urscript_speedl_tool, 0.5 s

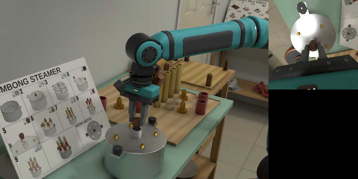R 49 530 1021, 0 100 0, -84 0 55, 28. Camera 1514, 3 39 92, 100 -7 0

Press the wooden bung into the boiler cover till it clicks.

speedl(in_tool([-0.001, 0.000, 0.018, 0.00, 0.00, 0.00]), a=5)
rq_move(255)
